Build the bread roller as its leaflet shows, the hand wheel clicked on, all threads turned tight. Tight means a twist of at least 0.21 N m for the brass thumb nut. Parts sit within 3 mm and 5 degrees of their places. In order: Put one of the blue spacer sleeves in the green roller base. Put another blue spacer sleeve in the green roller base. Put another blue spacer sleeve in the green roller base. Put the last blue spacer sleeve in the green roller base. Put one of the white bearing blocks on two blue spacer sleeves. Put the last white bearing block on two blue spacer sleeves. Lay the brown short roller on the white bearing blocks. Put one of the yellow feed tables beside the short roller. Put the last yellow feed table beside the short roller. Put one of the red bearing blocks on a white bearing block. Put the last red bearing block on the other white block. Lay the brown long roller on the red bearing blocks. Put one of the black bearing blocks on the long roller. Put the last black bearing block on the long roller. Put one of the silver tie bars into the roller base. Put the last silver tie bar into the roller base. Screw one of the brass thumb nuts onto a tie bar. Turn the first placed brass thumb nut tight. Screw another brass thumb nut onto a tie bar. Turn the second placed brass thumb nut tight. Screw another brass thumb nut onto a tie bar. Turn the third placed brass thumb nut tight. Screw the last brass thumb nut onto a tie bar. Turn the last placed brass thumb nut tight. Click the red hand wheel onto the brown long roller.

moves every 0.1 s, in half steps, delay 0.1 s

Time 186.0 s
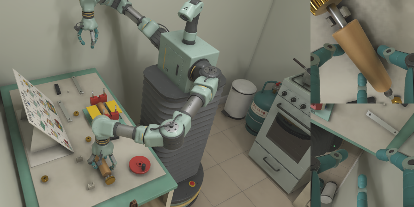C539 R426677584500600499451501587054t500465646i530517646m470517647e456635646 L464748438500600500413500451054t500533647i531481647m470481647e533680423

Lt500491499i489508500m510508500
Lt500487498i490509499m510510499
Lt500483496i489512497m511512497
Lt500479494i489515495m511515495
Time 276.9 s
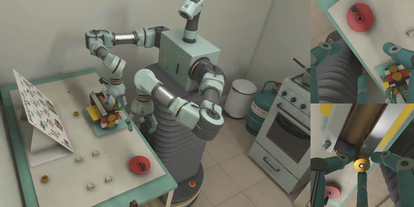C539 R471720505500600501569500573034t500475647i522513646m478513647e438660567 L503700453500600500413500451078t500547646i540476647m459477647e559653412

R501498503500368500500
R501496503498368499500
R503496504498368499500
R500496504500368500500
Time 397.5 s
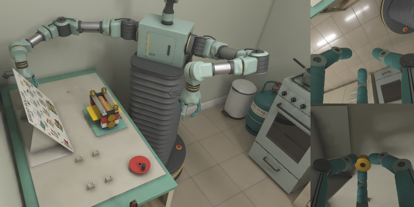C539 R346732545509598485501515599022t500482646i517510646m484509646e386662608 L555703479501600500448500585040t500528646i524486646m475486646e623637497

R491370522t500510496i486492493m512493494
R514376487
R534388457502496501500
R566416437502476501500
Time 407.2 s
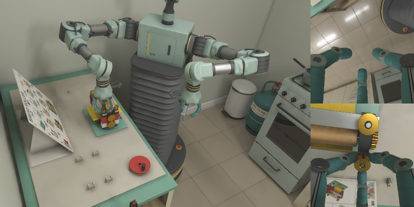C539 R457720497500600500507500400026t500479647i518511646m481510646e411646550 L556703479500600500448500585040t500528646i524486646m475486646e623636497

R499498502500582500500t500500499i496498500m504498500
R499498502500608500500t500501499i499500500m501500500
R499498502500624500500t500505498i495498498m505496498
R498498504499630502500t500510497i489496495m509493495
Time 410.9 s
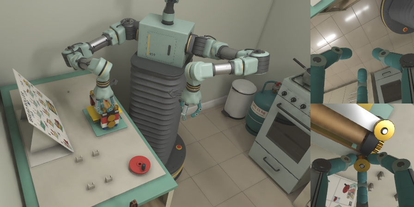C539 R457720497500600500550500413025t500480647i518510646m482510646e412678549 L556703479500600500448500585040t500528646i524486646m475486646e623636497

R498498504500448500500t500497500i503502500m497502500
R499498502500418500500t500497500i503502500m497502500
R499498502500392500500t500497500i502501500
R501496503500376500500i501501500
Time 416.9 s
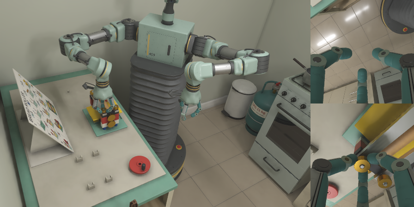C539 R456720497501600500589499545021t500482646i517508646m484511647e409665550 L556703479500600500448500585040t500528646i524486646m475486646e623637497

R502496501500630500500
R502498501500630500500
R502498501500630500500
R502498501499628502500
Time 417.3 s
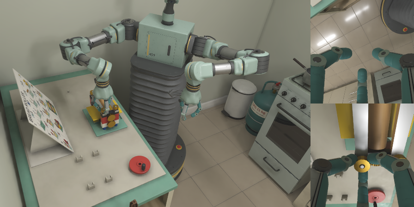C539 R457720497501600500597499477021t500482646i517508646m484511647e410671550 L556703479500600500448500585040t500528646i524486646m475486646e623637497

R501498498499628502500
R500498500500630500500e515542492
R500498500500630500500i485496493m512489493
R500498500500622500500
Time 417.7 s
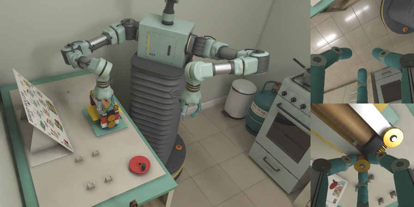C539 R457720497500600500551500414021t500482646i517508646m484511647e412677549 L556703479500600500448500585040t500528646i524486646m475486646e623636497

R500498500500586500500
hold
hold
hold
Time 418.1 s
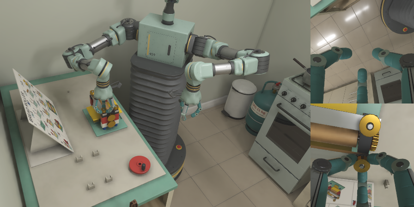C539 R457720497500600500515500401021t500482646i516509646m484510647e413680549 L556703479500600500448500585040t500528646i524486646m475486646e623637497

Rm513491493
Rt500508497i489497496m510493495
R499496502499494502500t500503499i496499499m503498499
R499496502499488502500t500499500i501500500m499500500
R499498502498470499500t500498500i502501500m498501500
R499498502498448499500t500497500i503502500m497502500
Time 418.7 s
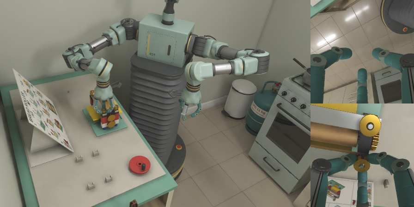C539 R457720497500600500519500402024t500480647i517509647m482510647e413680549 L556703479500600500448500585040t500528646i524486646m475486646e623636497

R499498502500416500500t500497500i503502500m497502500
R499498502500390500500
R499498502500376500500
R500498504500372500500t500499500i501501500
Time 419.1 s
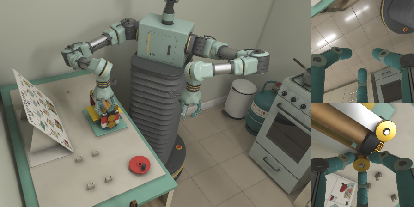C539 R457721497500600500574500432031t500476647i520511647m479512647e411675549 L556703479500600500448500585040t500528646i524486646m475486646e623636497

R500496504500370500500
R500496504500370500500i501501500
R499496502500370500500t500499500
R499498502500370500500m499500500
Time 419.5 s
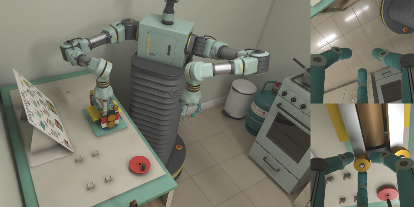C539 R457720497500600500600500496033t500476647i521512647m479512647e410668550 L556703479500600500448500585040t500528646i524486646m475486646e623636497

R499498502500370500500
R501498503500370500500
R501498503500370500500
R500498504500370500500
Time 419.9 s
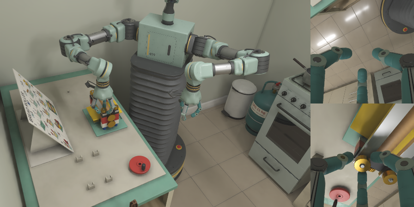C539 R457721497500600500564500577034t500475647i522512647m478512647e410662550 L556703479500600500448500585040t500528646i524486646m475486646e623636497

R498496504500370500500
R498496504500370500500e505482496
R499498502500370500500
R501498503500370500500
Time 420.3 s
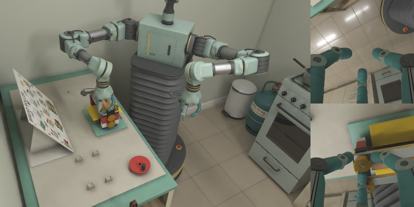C539 R457720497500600500489500599034t500475647i522512647m478512647e410658550 L556703479500600500448500585040t500528646i524486646m475486646e623636497

R501498503500370500500
R501496503500370500500
R501496503500370500500
R499498502500370500500
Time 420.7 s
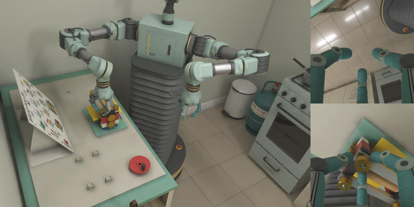C539 R457720497499600500421500561034t500475647i522512647m478512647e410653550 L556703479500600500448500585040t500528646i524486646m475486646e623636497

R499498502500370500500
R499498502501370498500
R501496503500370500500
R500498504500370500500
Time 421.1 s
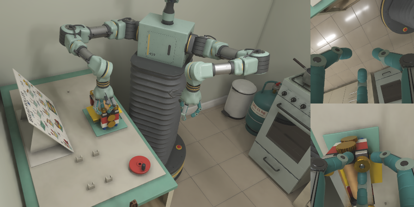C539 R457721497500600500400500495034t500475647i522512647m478512647e411649549 L556703479500600500448500585040t500528646i524486646m475486646e623636497

R500498504500370500500
R499498502500370500500
R499496502500370500500
R499498502500368500500
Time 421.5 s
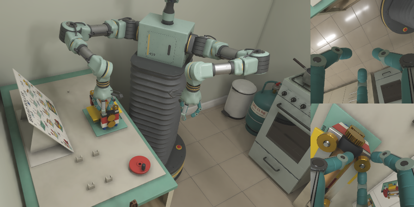C539 R457720497500600500434499425034t500475647i522512647m478512647e412645549 L556703479500600500448500585040t500528646i524486646m475486646e623636497

R501496503500368500500
R500498504500376500500
R501498503500414500500
hold
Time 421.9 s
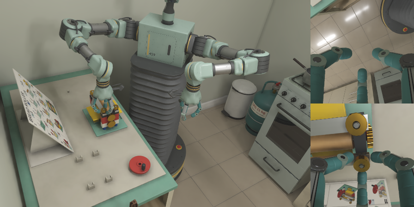C539 R457720497500600499507499400034t500475647i522512647m478512647e413642550 L556703479500600500448500585040t500528646i524486646m475486646e623636497

hold
hold
hold
R500496504500504500500t500506500i495498500m505497500
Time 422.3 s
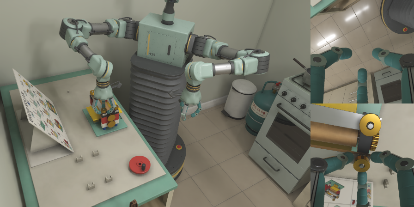C539 R457721497500600499517500401034t500475647i522512647m478512647e413642549 L556703479500600500448500585040t500528646i524486646m475486646e623636497

R500496504500512500500
R498496504500530500500t500506500i495498500m505497500
R498498504500552500500t500506500i495497500m506497500
R498498504500582500500t500502499i498499499m503498499
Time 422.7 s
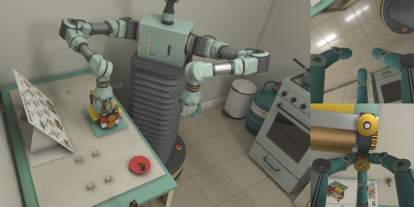C539 R457720497500600500501500400024t500481648i517510647m483511648e413643550 L556703479500600500448500585040t500528646i524486646m475486646e623636497

R500498504500608500500t500506497i493496496m507495496
R501498503500624500500t500510495i488493493m511491493
R501498503500630500500t500512494i485492492m513489491
R501498503500630500500i486492493m513490492
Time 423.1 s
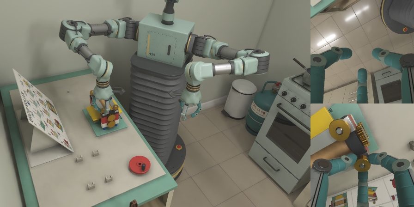C539 R457721497500600500436500423021t500482647i517510646m485510647e412645549 L556703479500600500448500585040t500528646i524486646m475486646e623636497

R501496503498630499500t500511495
R501496503499632502500m512490493
R501496503499632502500m512489493e496528498
R501496503500632500500
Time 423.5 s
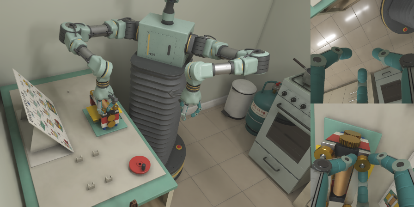C539 R457721497499600500400499504021t500482646i516510646m484510647e411649549 L556703479500600500448500585040t500528646i524486646m475486646e623636497

R501496503498630499500
R501496503500630500500
R501496503500630500500
R501496503500632500500
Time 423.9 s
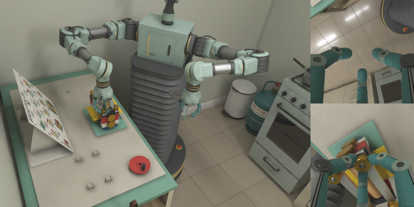C539 R457721497500600500434500575021t500482646i516510646m484510647e410653550 L556703479500600500448500585040t500528646i524486646m475486646e623637497

R501496503499632502500
R501496503499630502500
R501496503500630500500
R501496503500630500500
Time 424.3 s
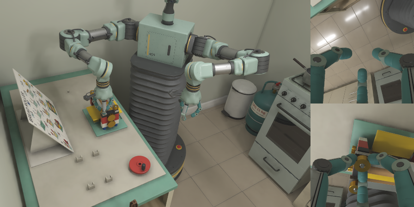C539 R457721497500600500498500600021t500482647i516510646m484510647e410658550 L556703479500600500448500585040t500528646i524486646m475486646e623637497

R501496503500632500500
R501496503500632500500
R501498503500632500500
R499496502500630500500i487493493m511489493
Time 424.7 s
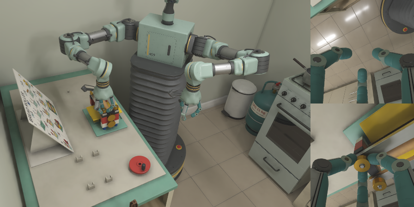C539 R457721497500600500578499562021t500481647i516509646m484510647e409663550 L556703479500600500448500585040t500528646i524486646m475486646e623637497

R501496503500630500500e504536497
R501496503500630500500
R501496503500630500500
R501496503500630500500
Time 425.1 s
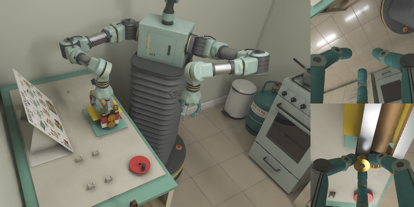C539 R457721497501600500600499497021t500481647i516510646m484509647e410669550 L556703479500600500448500585040t500528646i524486646m475486646e623637497

R501498503500632500500
R501496503500632500500
R501496503500630500500
R501498503500630500500
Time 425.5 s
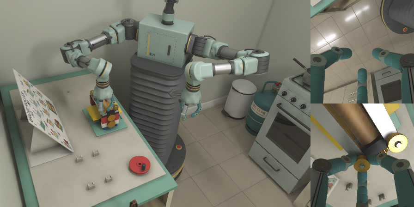C539 R457721497500600500566499425021t500481647i516510646m484509647e411675549 L556703479500600500448500585040t500528646i524486646m475486646e623637497

R500496504500624500500e514538494
R500496504500586500500
R500496504500542500500
R501496503500512500500
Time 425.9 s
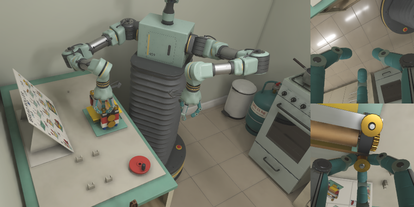C539 R457721497500600500514500401021t500481647i516510646m484509647e412680549 L556703479500600500448500585040t500528646i524486646m475486646e623636497

hold
hold
R500496504500494500500t500509497i491494496m509491495
R500496504500488500500t500503499i497498499m503497499
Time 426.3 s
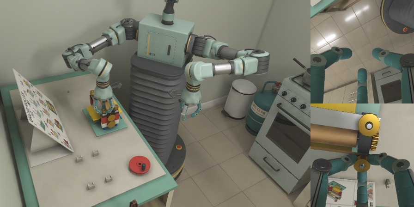C539 R457721497500600500515500401021t500481647i516510646m483509647e412680549 L556703479500600500448500585040t500528646i524486646m475486646e623636497

R498496504500470500500t500499500i501500500m499500500
R499498502500448500500t500498500i502501500m499501500
R499498502500418500500t500497499i503501499m498502499
R499498502500394500500t500496499i504501499m497502499
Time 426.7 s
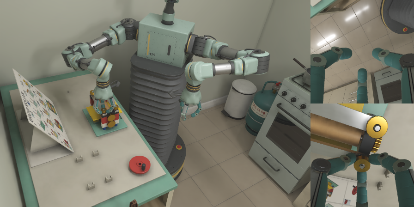C539 R457721497500600500550500413027t500478647i518512646m481511647e412678549 L556703479500600500448500585040t500528646i524486646m475486646e623636497

R498498504500380500500t500496500i503501500m497502500
R499498502500374500500i503501501
R501498503500372500500m499501500
R501496503500372500500
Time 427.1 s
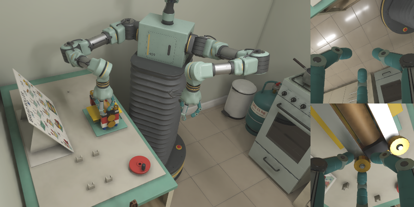C539 R457721497500600500593500464033t500475647i521513646m479512647e410671549 L556703479500600500448500585040t500528646i524486646m475486646e623636497

R501496503500372500500
R498496504501372498500
R498498504501372498500
R498498504501372498500
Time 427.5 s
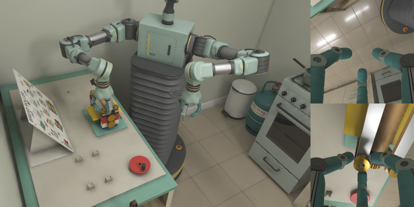C539 R457721497500600501587499550034t500475647i521513647m479512647e410665550 L556703479500600500448500585040t500528646i524486646m475486646e623636497

R501498503500372500500
R501498503500372500500
R501496503498372499500
R499496502498372499500
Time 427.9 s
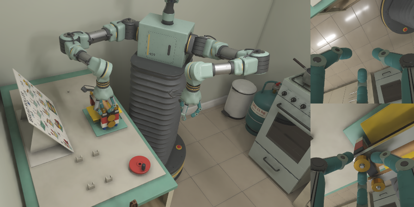C539 R457721497500600501534500594034t500475647i521513647m479512647e410659550 L556703479500600500448500585040t500528646i524486646m475486646e623636497

R498498504500372500500e504482497
R498498504500372500500
R501498503500372500500
R501496503500372500500
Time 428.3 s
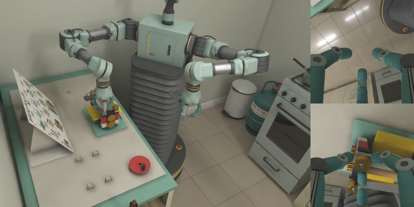C539 R457721497500600500457500590034t500475647i521513647m479512647e410655550 L556703479500600500448500585040t500528646i524486646m475486646e623637497

R501498503500372500500
R501498503500372500500
R499498502500372500500
R499496502500372500500
